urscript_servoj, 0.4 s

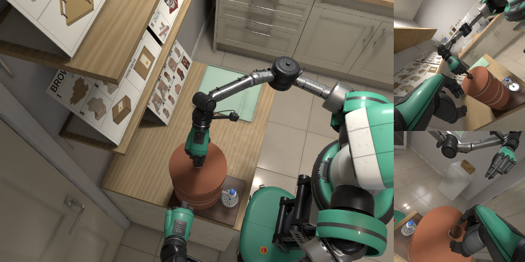R joints 93 18 -79 69 113 -76 -44, 497 51 424, 0 -1 -100, -9 100 -1, 27, tips 15 18 125, 15 75 126, 7 44 74, -10 41 64, -21 39 58. L joints 63 43 -11 76 99 -110 -59, 485 298 519, 19 -25 -95, -4 97 -26, 24, tips 15 -27 124, 23 -67 125, 6 -66 125, -10 -40 66, -22 -40 59. Torso joints 446. Base. Camera 382 484 1556, 13 -42 -90, -96 -29 0
servoj([1.6217, 0.3075, -1.3750, 1.1981, 1.9804, -1.3217, -0.7757]) # right
rq_move(184) # right
set_thumb([0.015, 0.018, 0.125]) # right
set_index([0.015, 0.075, 0.126]) # right
set_middle([0.007, 0.044, 0.074]) # right
set_ring([-0.010, 0.041, 0.064]) # right
set_little([-0.021, 0.039, 0.058]) # right
servoj([1.1032, 0.7570, -0.1873, 1.3325, 1.7303, -1.9148, -1.0333]) # left
rq_move(191) # left
set_thumb([0.015, -0.027, 0.124]) # left
set_index([0.023, -0.067, 0.125]) # left
set_middle([0.006, -0.066, 0.125]) # left
set_ring([-0.010, -0.040, 0.066]) # left
set_little([-0.022, -0.040, 0.059]) # left
set_torso([0.446])
set_base([0.000, 0.000, 0.0000])

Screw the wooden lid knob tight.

servoj([1.6667, 0.4567, -1.4332, 1.4535, 1.8547, -1.1609, -0.3645]) # right
rq_move(183) # right
set_index([0.015, 0.076, 0.126]) # right
set_middle([0.007, 0.044, 0.075]) # right
set_ring([-0.010, 0.041, 0.065]) # right
set_little([-0.021, 0.039, 0.059]) # right
servoj([1.0991, 0.7581, -0.1863, 1.3349, 1.7301, -1.9131, -1.0351]) # left
rq_move(192) # left
set_thumb([0.015, -0.028, 0.124]) # left
set_little([-0.021, -0.040, 0.059]) # left
set_torso([0.448])
set_base([0.000, 0.000, -0.0002])
